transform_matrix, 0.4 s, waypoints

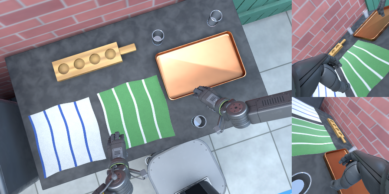R 426 -165 128, 0 0 -100, 94 35 0, 54, tips 13 10 105, 18 75 106, 3 78 105, -10 79 102, -23 80 90. L 413 188 174, 0 0 -100, -96 27 0, 53, tips 13 -11 105, 18 -74 106, 3 -78 105, -10 -79 102, -23 -80 90. Base. Camera 466 65 1125, 8 -4 -100, -45 -89 0
right matrix: -0.346 0.938 -0.004 0.426 0.938 0.346 0.004 -0.165 0.005 -0.002 -1.000 0.128; gripper: 0.054; thumb: 0.013 0.010 0.105; index: 0.018 0.075 0.106; middle: 0.003 0.078 0.105; ring: -0.010 0.079 0.102; little: -0.023 0.080 0.090
left matrix: -0.268 -0.963 0.000 0.413 -0.963 0.268 0.004 0.188 -0.004 0.001 -1.000 0.174; gripper: 0.053; thumb: 0.013 -0.011 0.105; index: 0.018 -0.074 0.106; middle: 0.003 -0.078 0.105; ring: -0.010 -0.079 0.102; little: -0.023 -0.080 0.090
base: 0.000 0.000 0.000

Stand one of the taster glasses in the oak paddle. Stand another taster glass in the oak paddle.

right matrix: -0.437 0.900 -0.002 0.373 0.900 0.437 0.002 -0.236 0.003 0.000 -1.000 0.107; gripper: 0.066; thumb: 0.013 0.000 0.104; index: 0.018 0.078 0.105
left matrix: -0.479 -0.878 -0.004 0.388 -0.878 0.479 -0.003 0.050 0.005 0.002 -1.000 0.148; gripper: 0.066; thumb: 0.013 0.000 0.104; index: 0.018 -0.078 0.105
